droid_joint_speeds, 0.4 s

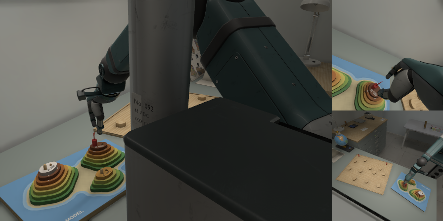R joints -79 45 79 19 4, 169 686 143, -5 1 -100, 24 97 0, 21, tips 15 23 124, 15 74 124, 7 44 68. Torso joints 598. Base. Camera -224 -1 541, 64 65 -40, 72 -70 3

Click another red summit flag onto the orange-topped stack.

[0.33, -0.05, 0.13, -0.15, 0.28, 0.77, 0.000, 0.000, 0.000, 0.000, -0.009, 0.003, -0.001, 0.001, 0.007, 0.000, 0.000, 0.000, 0.000]
